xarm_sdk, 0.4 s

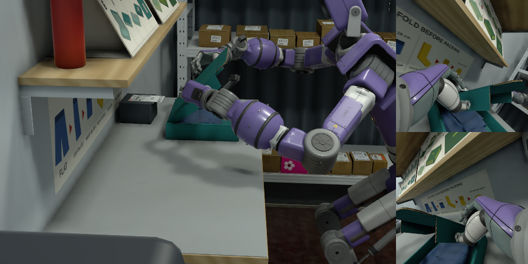R 586 -169 158, 5 88 -46, 95 10 30, 28, tips 14 26 124, 21 68 125, 4 70 125, -12 67 121. L 587 100 158, -7 -94 -34, -94 17 -29, 32, tips 17 -25 124, 21 -72 126, 4 -72 126, -14 -72 121. Base. Camera 468 1906 655, 6 -94 -33, -100 -7 1
right.set_servo_cartesian([585.7, -169.3, 157.6, 147.5, -56.6, 124.3])
right.set_gripper_position(252)
right.move_thumb(13.6, 25.5, 123.6)
right.move_index(21.0, 68.0, 125.1)
right.move_middle(3.7, 70.0, 125.2)
right.move_ring(-12.5, 67.1, 121.2)
left.set_servo_cartesian([586.7, 100.0, 157.8, -139.2, -63.2, -138.0])
left.set_gripper_position(288)
left.move_thumb(17.3, -24.6, 124.2)
left.move_index(21.3, -71.9, 125.7)
left.move_middle(3.9, -72.2, 125.5)
left.move_ring(-13.9, -72.0, 121.4)
base.move(0.0, 0.0, 0.0)

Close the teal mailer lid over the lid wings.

right.set_servo_cartesian([597.4, -184.1, 179.5, 154.2, -58.4, 118.5])
right.set_gripper_position(283)
right.move_thumb(15.6, 22.5, 124.6)
right.move_index(21.0, 69.6, 125.1)
right.move_middle(3.7, 69.8, 125.2)
right.move_ring(-12.4, 70.9, 121.2)
left.set_servo_cartesian([598.3, 116.1, 180.4, -146.9, -66.2, -130.9])
left.set_gripper_position(271)
left.move_thumb(17.3, -26.0, 123.5)
left.move_index(21.3, -72.0, 125.7)
left.move_middle(3.9, -72.0, 125.5)
left.move_ring(-12.5, -71.9, 121.9)
base.move(0.0, 0.2, 0.0)
